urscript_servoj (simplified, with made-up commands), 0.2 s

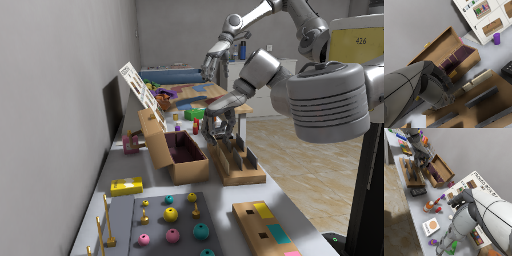R joints 31 128 -50 125 -37 30 135, 422 -392 204, 0 0 -100, 82 57 0, 104, tips 9 -10 133, 25 112 135, 7 113 135, -11 113 131. L joints 72 39 -78 135 40 -99 105, 520 11 77, 0 0 -100, -100 4 0, 16, tips 16 -34 134, 26 -67 135, 6 -67 135, -11 -43 72. Torso joints 625. Base. Camera 698 730 354, -13 -94 -31, -99 15 -3
right: servoj([0.5348, 2.2384, -0.8643, 2.1788, -0.6453, 0.5159, 2.3646])
right: rq_move(0)
right: set_thumb([0.009, -0.010, 0.133])
right: set_index([0.025, 0.112, 0.135])
right: set_middle([0.007, 0.113, 0.135])
right: set_ring([-0.011, 0.113, 0.131])
left: servoj([1.2632, 0.6740, -1.3700, 2.3517, 0.6954, -1.7356, 1.8300])
left: rq_move(215)
left: set_thumb([0.016, -0.034, 0.134])
left: set_index([0.026, -0.067, 0.135])
left: set_middle([0.006, -0.067, 0.135])
left: set_ring([-0.011, -0.043, 0.072])
set_torso([0.625])
set_base([0.000, 0.000, 0.0000])

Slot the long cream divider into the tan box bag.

left: servoj([1.2290, 0.6646, -1.4036, 2.3314, 0.6385, -1.7157, 1.8281])
left: rq_move(214)
left: set_thumb([0.016, -0.034, 0.135])
left: set_index([0.025, -0.066, 0.135])
left: set_middle([0.006, -0.066, 0.135])
left: set_ring([-0.011, -0.044, 0.072])
set_base([0.000, 0.000, -0.0002])
